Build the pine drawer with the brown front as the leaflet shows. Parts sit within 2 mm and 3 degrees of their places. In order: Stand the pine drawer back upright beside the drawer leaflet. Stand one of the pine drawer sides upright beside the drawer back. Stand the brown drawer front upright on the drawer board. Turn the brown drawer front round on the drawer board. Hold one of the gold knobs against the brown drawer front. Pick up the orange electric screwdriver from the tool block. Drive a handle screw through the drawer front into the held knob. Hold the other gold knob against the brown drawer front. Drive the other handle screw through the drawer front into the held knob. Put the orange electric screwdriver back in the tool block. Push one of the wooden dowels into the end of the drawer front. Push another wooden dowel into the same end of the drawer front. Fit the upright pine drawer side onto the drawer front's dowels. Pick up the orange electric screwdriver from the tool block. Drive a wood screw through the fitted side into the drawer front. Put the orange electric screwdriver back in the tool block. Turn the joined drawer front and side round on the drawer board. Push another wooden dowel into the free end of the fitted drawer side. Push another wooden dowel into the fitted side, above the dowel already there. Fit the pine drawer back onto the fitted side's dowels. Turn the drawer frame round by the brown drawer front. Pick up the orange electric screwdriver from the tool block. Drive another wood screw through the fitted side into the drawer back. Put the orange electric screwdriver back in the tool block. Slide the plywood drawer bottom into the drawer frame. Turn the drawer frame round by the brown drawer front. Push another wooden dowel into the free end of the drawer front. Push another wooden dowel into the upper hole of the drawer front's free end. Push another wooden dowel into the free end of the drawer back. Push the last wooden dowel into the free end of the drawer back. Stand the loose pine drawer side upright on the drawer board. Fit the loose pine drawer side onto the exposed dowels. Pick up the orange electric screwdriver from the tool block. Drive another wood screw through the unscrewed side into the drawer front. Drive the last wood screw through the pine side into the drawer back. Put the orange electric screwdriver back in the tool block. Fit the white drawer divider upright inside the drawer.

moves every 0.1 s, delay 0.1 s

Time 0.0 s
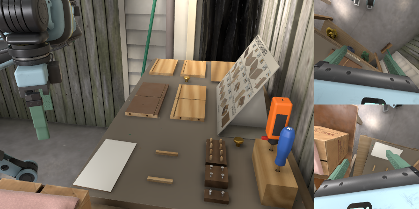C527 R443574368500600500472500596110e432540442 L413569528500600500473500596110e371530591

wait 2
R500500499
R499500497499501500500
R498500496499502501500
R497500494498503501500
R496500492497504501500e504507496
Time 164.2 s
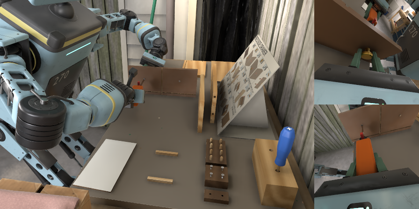C527 R480619490517547586598500481042e437577375 L486617535466546418409462517029e459569637

R500499505501499500500
hold
hold
R499499506
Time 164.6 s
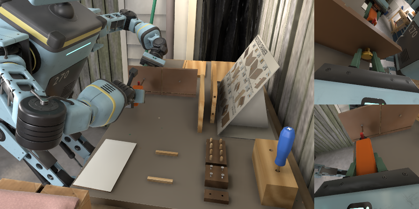C527 R480619490516547587598500481042e437578375 L486617535466546418409462517029e459569637

hold
hold
hold
hold
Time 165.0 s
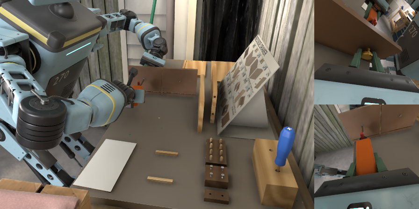C527 R480619490516547587598500481042e437578375 L486617535466546418409462517029e459569637

hold
hold
hold
hold
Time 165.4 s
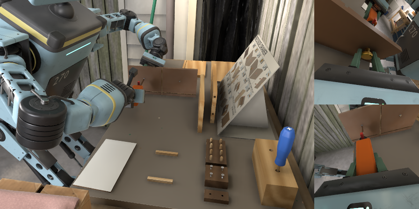C527 R480619490516547587598500481042e437578375 L486617535466546418409462517029e459569637

hold
hold
hold
hold
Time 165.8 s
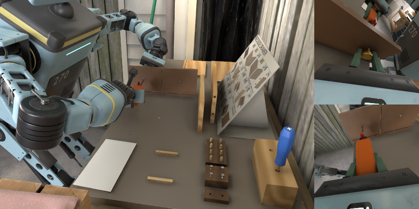C527 R480619490517547587598499481042e437577375 L486617535465546418409462517029e459569637

R500499506 L498500494
R500499507e507497506
R499499508 L497500493
L497500493
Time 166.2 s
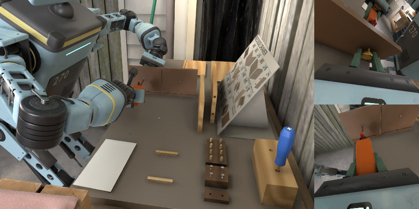C527 R480619490517547587598499482042e437577376 L486617535466546418409462517029e459569637

hold
R500499507
hold
hold
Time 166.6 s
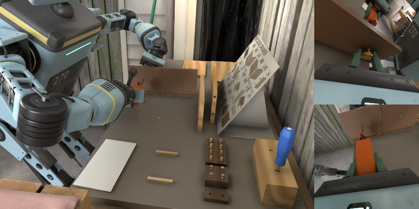C527 R480619490517547586598499482042e437576376 L486617535466546418409462517029e459569637

hold
hold
hold
hold
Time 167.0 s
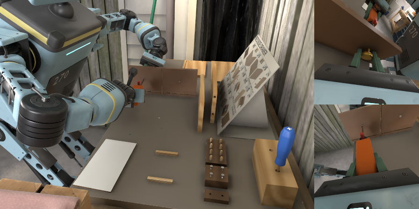C527 R480619490517547587598499482042e437576376 L486617535466546418409462516029e459569637

hold
hold
hold
hold
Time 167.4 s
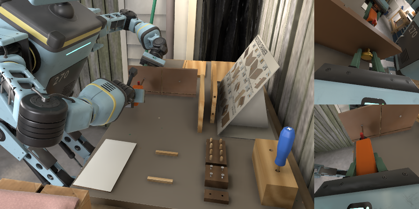C527 R480619490517547587598499482042e437576376 L486617535466546418409462517029e459569637

hold
hold
hold
hold
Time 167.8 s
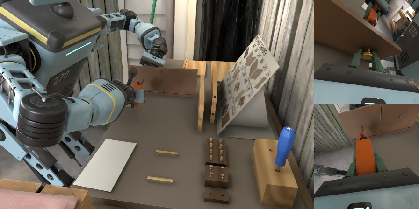C527 R480619490517547587598499482042e437576376 L486617535466546418409462517029e459569637

hold
hold
hold
hold
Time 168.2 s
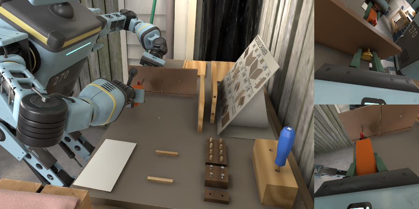C527 R480619490517547587598499481042e437576376 L486617535466546418409462517029e459569637

hold
R499499508
hold
hold
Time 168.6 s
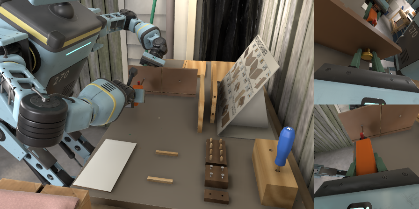C527 R480619491517547587598499481042e438576376 L486617535466546418409462517029e459569637

hold
R500500507
hold
hold
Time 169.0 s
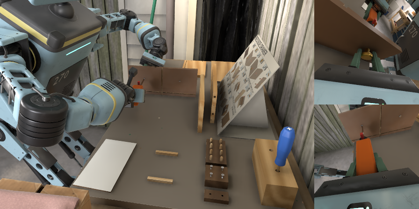C527 R480619491517547587598499481042e438576376 L486617535466546418409462517029e459569637

hold
hold
hold
hold
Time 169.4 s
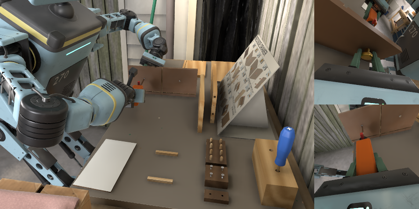C527 R480619491517547587598499481042e438576376 L486617535466546418409462517029e459569637

hold
R499499508
hold
hold
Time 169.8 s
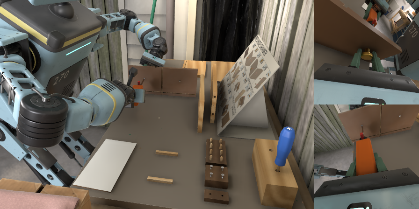C527 R480619491517547587598499481042e438576376 L486617535466546418409462517029e459569637

hold
hold
hold
hold
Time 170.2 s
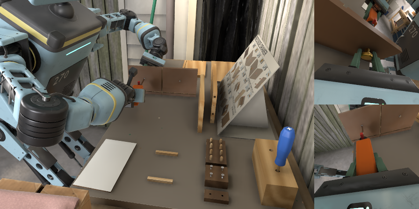C527 R480619491517547586598498481042e438576376 L486617535466546418409462516029e459569637

hold
hold
hold
hold
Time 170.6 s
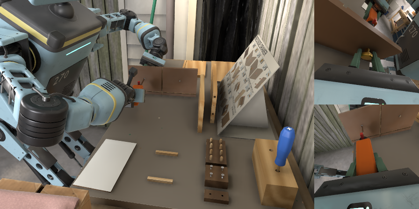C527 R480619491517547587598499481042e438576376 L486617535466546418409462517029e459569637

hold
hold
hold
hold
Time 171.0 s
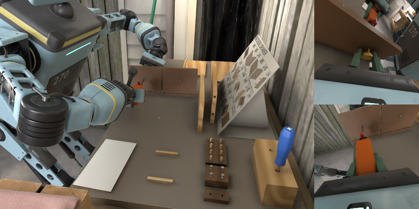C527 R480619491517547587598499481042e438576376 L486617535466546418409462516029e459569637

hold
hold
R499500507
hold
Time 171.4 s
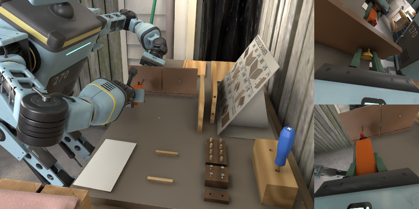C527 R480619491517547587598499481042e438576376 L486617535466546418409462516029e459569637

R499500504 L498500494500501500500
R499500499 L498500495501501500500
R497500490 L499500497502500500500
R496500483 L500500499502500499500
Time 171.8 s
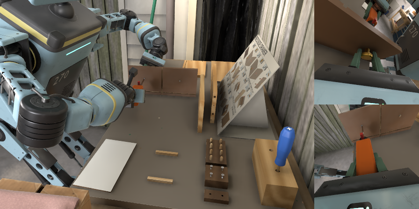C527 R480619490517547587598499481042e437577376 L486617535466547419409462516029e459569637

R497500486500500500500 L500500501
L500500501
hold
hold
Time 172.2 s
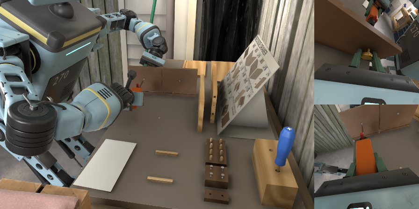C527 R479619485516547587598500482042e432579372 L486617534466549420409462515029e459569637

hold
L500500500501500500500
R500499497500500499500
R504494481494499496500
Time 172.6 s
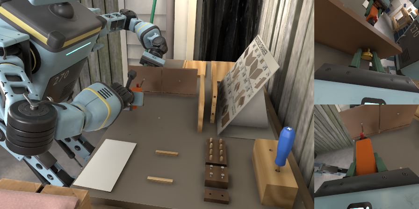C527 R479619485516547587598500482042e432579372 L486617535466549420409462515029e459569637

R509488461488497493500
R512483450485495491500
R512483448484495490500e477478486
R512483448484495490500e480476489
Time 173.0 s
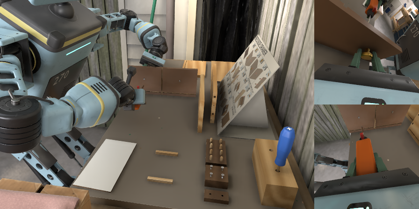C527 R482615472517558580598489487042e426573368 L486617535466549420409461515029e459569637

R513483448484496490500
R513483447484496490500
R514482447483495490500
R513483447483495490500
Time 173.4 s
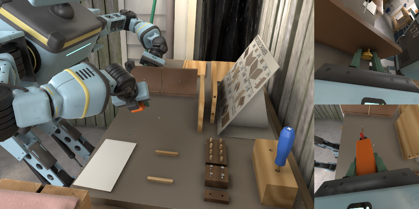C527 R487608449522572565596472498042e417565363 L486617535466549420409461515029e459569637

R514482447484495490500
R513482447484495491500e488487496
R513482447483495492500
R513481447483494493500
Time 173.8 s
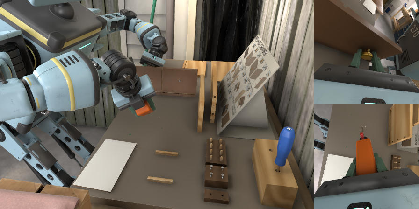C527 R492601427528583548591461514042e411560361 L486617535466549420409462515029e459569637

R513482447483494494500
R513481447483494495500
R512481447483493496500e501488502
R512481447482493497500
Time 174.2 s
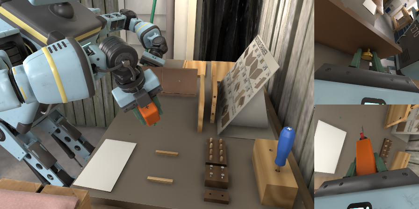C527 R497594405532590529585459532042e409556361 L486617535466549420409462515029e459569637

R512480447482493498500
R512480447482492499500
R512480447482492499500
R512480447482492499500
